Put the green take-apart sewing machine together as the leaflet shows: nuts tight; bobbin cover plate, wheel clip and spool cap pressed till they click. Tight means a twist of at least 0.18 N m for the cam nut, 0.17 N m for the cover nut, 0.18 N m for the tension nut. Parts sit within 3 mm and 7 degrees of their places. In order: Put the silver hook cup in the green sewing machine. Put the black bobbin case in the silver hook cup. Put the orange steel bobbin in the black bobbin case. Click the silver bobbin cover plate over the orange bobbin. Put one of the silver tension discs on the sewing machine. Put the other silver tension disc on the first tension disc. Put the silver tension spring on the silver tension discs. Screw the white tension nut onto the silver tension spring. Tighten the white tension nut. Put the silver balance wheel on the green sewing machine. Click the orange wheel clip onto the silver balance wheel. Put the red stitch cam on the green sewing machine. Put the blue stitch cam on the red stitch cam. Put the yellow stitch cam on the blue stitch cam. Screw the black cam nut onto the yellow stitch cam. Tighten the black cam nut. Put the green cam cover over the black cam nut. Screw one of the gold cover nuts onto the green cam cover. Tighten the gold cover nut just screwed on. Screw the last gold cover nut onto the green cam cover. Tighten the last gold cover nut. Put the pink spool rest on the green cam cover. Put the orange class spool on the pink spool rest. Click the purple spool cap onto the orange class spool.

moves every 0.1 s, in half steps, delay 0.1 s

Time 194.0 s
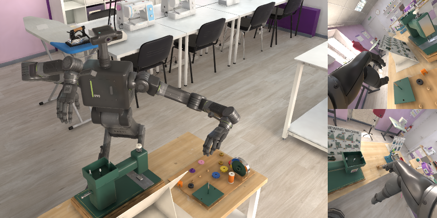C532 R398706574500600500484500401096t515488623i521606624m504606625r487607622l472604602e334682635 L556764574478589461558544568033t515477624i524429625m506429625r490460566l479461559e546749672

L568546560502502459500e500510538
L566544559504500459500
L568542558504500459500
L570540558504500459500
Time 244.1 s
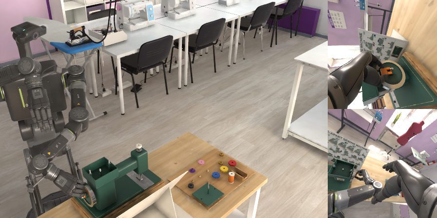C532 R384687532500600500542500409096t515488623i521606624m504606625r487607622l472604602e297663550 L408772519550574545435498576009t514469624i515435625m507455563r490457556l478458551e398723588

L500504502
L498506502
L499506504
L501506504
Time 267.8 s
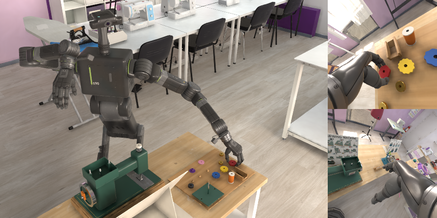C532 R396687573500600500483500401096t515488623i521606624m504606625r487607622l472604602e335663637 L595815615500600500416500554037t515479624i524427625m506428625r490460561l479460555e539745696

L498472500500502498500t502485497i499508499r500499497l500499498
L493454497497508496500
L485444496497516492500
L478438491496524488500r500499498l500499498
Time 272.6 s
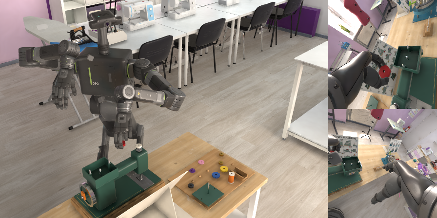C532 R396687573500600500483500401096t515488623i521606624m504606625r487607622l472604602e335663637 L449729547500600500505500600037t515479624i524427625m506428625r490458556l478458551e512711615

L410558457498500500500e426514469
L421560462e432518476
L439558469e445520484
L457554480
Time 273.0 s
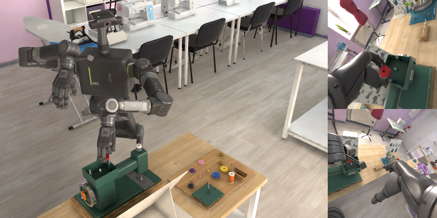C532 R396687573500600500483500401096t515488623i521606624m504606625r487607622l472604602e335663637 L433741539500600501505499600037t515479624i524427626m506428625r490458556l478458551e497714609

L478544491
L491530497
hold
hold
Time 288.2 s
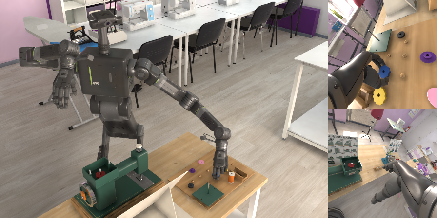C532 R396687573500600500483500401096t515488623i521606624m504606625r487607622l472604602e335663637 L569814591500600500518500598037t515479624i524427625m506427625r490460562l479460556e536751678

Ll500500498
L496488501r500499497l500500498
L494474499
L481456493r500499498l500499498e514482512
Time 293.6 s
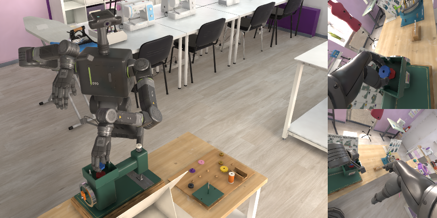C532 R396687573500600500483500401096t515488623i521606624m504606625r487607622l472604602e335663637 L428750536500600500518500598037t515479624i524428625m506427625r490458556l478458551e482736611

L496508501
L498508500
L498506502
L501506504
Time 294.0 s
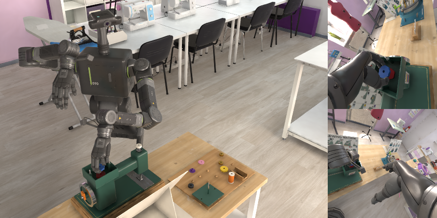C532 R396687573500600500483500401096t515488623i521606624m504606625r487607622l472604602e335663637 L428751536500600500518500598037t515479624i524428625m506427625r490458556l478458551e482737612

L499506504
L498508502
L498508502
L500510502
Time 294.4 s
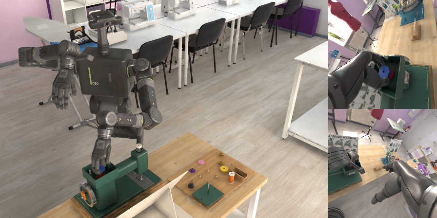C532 R396687573500600500483500401096t515488623i521606624m504606625r487607622l472604602e335663637 L428753536500600500517500598037t515479624i524428625m506427625r490458556l478458551e482738612

L500510502
L500510502
L498508502
L498508502
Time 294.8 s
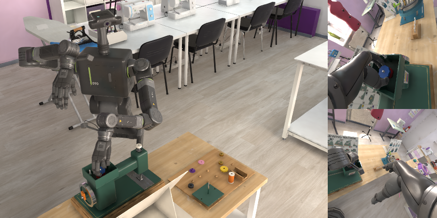C532 R396687573500600500483500401096t515488623i521606624m504606625r487607622l472604602e335663637 L428756536500600500518500598037t515479624i524428625m506427625r490458556l478458551e482739613

L498510502
L499510504
L499508504
L500508502
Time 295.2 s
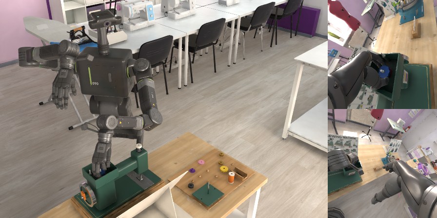C532 R396687573500600500483500401096t515488623i521606624m504606625r487607622l472604602e335663637 L428758536500600500518500598037t515479624i524428625m506427625r490458556l478458551e482740613

L500508502
hold
hold
L498498502t501489498i500506499r500499500
Lt500495500i500502500m500502500
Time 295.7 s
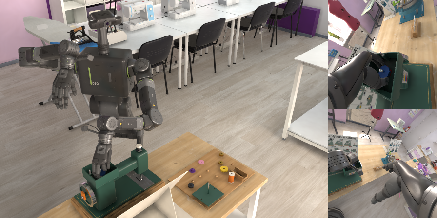C532 R396687573500600500483500401096t515488623i521606624m504606625r487607622l472604602e335663637 L428760536500600500518500598037t515479624i524428625m506427625r490458556l478458551e483741614

Lt500501500i500499500m500499500r500501500
Lt500501500r500501500
Lt500501500i500498500m500498500
Lt500502500i500498500m500498500
Lt500503500i500496500m500496500
hold
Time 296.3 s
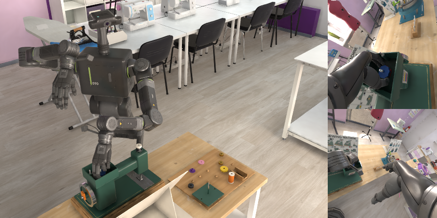C532 R396687573500600500483500401096t515488623i521606624m504606625r487607622l472604602e335663637 L428760536500600500518500598042t515482624i524425625m506424625r490458556l478458550e482741614

Li500497500r500501502l500501501
Lt500501500r500501506l500501504
Lt500501500r500501505l501502507
Ll501502506
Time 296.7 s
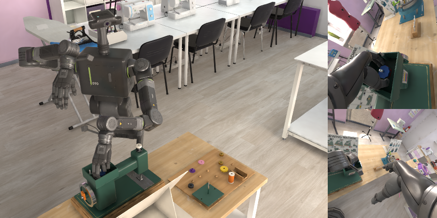C532 R396687573500600500483500401096t515488623i521606624m504606625r487607622l472604602e335663637 L428760536500600500518500598048t515484624i524422625m506422625r490459560l478459553e482741614

Lr500500502l500500502
Lr500500502l500500502
L500496502
L500492502r500500502
L498486502r500500502
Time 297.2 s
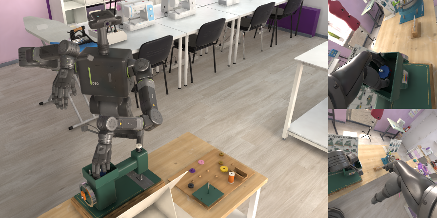C532 R396687573500600500483500401096t515488623i521606624m504606625r487607622l472604602e335663637 L428760536500600500518500598048t515485624i524421625m506422625r490459563l478460558e482741614

L498478502l501500501
L498472502r500500502
L498466502
L499464504l500501501
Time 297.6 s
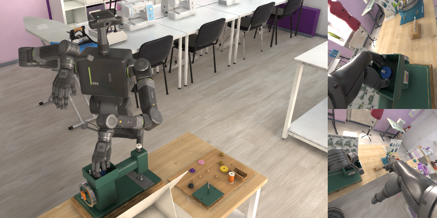C532 R396687573500600500483500401096t515488623i521606624m504606625r487607622l472604602e335663637 L428756536500600500517500598048t515485624i524421625m506422625r490459565l479460559e482739613

L499466504
L500470502
L498478502
hold
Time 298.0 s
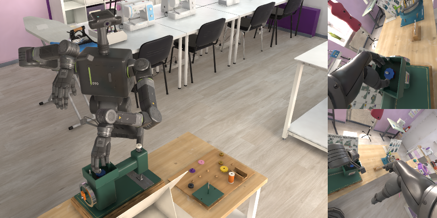C532 R396687573500600500483500401096t515488623i521606624m504606625r487607622l472604602e335663637 L428750536500600500518500598048t515485624i524421625m506422625r490459566l479461560e482737612

hold
L500498502
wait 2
L505482503t500503500i500498500m500498500
L513464508
L533450515m500498500
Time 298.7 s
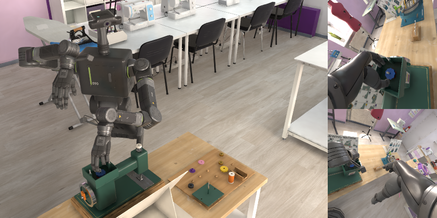C532 R396687573500600500483500401096t515488623i521606624m504606625r487607622l472604602e335663637 L429748536500600500518500598050t515486624i524421625m507421625r490459566l479461560e481736611

L552450524500502502500
L578458533500504502500
L597470542498504502500e585504525
L607484548499504504500
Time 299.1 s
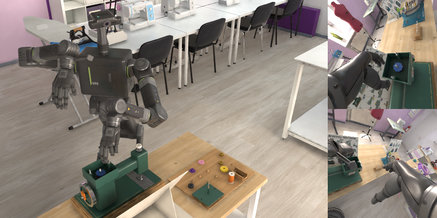C532 R396687573500600500483500401096t515488623i521606624m504606625r487607622l472604602e335663637 L440739541499600499519501598053t514487624i524420625m507419625r490459566l479461560e489734612

L609498550
L607510550501504504500
L607518550501504504500
L605526551501504504500
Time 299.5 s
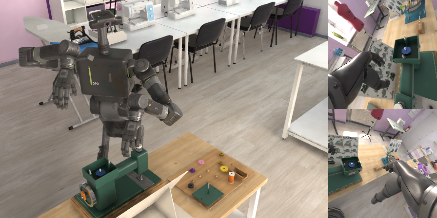C532 R397687573500600500483500401096t515488623i521606624m504606625r487607622l472604602e335663637 L462739551496600498521502598053t514487624i524420625m507419625r490459566l479461560e508737622

L603532551498504502500
L601536551498504502500
L599538552500504502500
L601542549500502502500
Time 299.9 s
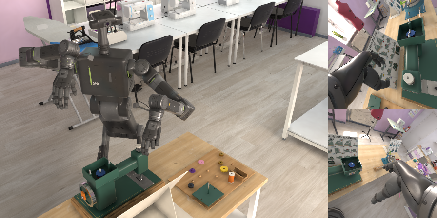C532 R396687573500600500483500401096t515488623i521606624m504606625r487607622l472604602e335663637 L483746560494600497524504597053t514487624i524420625m507419625r490459566l479461560e526740639

L596546548500502502500
L596548548
L596550548e532504592
L596552546e515520583
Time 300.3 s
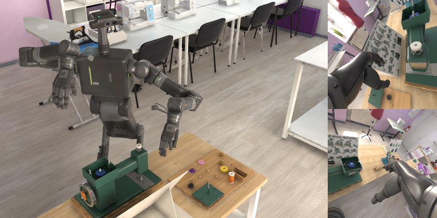C532 R396687573500600500483500401096t515488623i521606624m504606625r487607622l472604602e335663637 L503756570492600497525505597053t514487624i524420625m507419625r490459566l479461560e539739659

L594556546
L594556546
L594556544502498498500
L592558543501496496500
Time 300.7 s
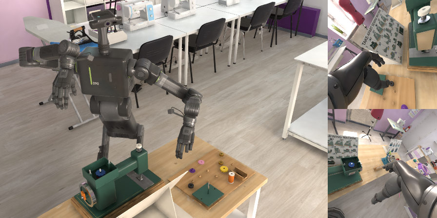C532 R396687573500600500483500401096t515488623i521606624m504606625r487607622l472604602e335663637 L522767579492600497525505597053t514487624i524420625m507419625r490459566l479461560e540744674

L592560543503496495500
L592560543503496495500
L592560543501496496500
L592562543501496494500
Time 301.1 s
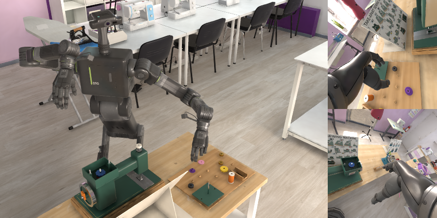C532 R396687573500600500483500401096t515488623i521606624m504606625r487607622l472604602e335663637 L541779587494600498522503597053t514487624i524420625m507419625r490459566l479461560e538748684

L591562541501496494500
L591560539
L589560537501496496500
L589562537503496495500
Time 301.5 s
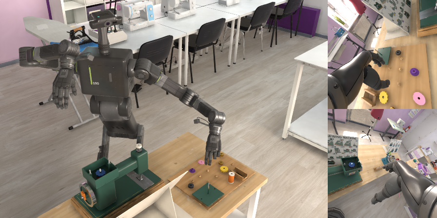C532 R396687573500600500483500401096t515488623i521606624m504606625r487607622l472604602e335663637 L560792595497600499520502598053t514487624i524420625m507419625r490459566l479461560e536751688

L586558535503496495500
L578552531501498496500
L565544526499498496500
L543536518
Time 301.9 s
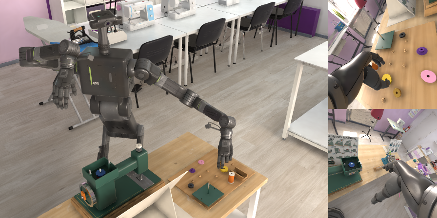C532 R396687573500600500483500401096t515488623i521606624m504606625r487607622l472604602e335663637 L577804601499600500518500598053t514487624i524420625m507419625r490459566l479461560e537750685

L524528510
L509516505
hold
hold
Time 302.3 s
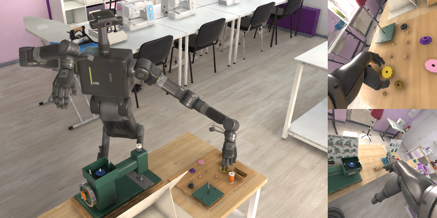C532 R396687573500600500483500401096t515488623i521606624m504606625r487607622l472604602e335663637 L582809603500600500518500598053t515487624i524420625m507419625r490459566l479461560e537750682

hold
hold
hold
L496498499
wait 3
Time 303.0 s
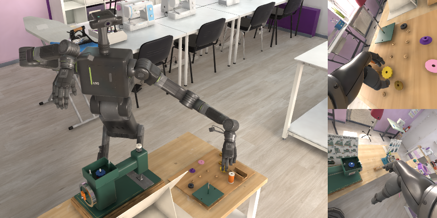C532 R396687573500600500483500401096t515488623i521606624m504606625r487607622l472604602e335663637 L582810603500600500518500598053t515487624i524420625m507419625r490459566l479461560e536751682

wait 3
L498502500
L496510501
L496516501
L498516500
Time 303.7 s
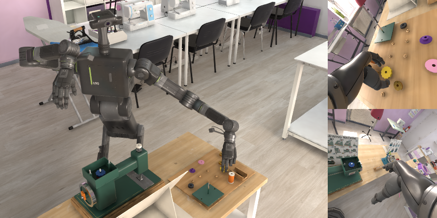C532 R396687573500600500483500401096t515488623i521606624m504606625r487607622l472604602e335663637 L581811603500600500518500598053t515487624i524420625m507419625r490459566l479461560e536751681

L498514500
L498510500
L498504500
L498500502
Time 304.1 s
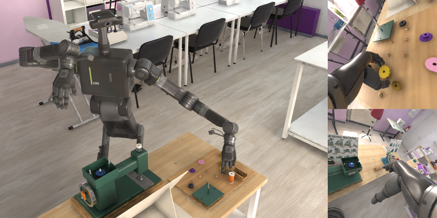C532 R396687573500600500483500401096t515488623i521606624m504606625r487607622l472604602e335663637 L581814603500600500518500598053t515487624i524420625m507419625r490459566l479461560e535752680

hold
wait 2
Lt500494500i500506500m500506500
Lt500488500i500511500m500511500
Lt501495500i500502500m500502500l500500499
